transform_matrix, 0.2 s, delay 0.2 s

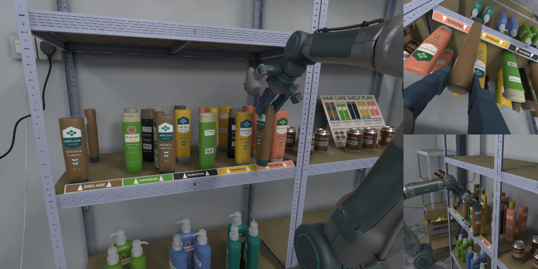R 388 -15 1244, 67 6 -74, -9 100 0, 39. Base. Camera -295 408 1333, 93 -28 -22, -29 -96 1
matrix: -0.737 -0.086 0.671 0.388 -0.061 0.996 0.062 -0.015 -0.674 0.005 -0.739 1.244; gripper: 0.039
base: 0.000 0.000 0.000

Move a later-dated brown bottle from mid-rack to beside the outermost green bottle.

matrix: -0.735 -0.116 0.668 0.371 -0.080 0.993 0.086 0.082 -0.673 0.010 -0.740 1.245; gripper: 0.029
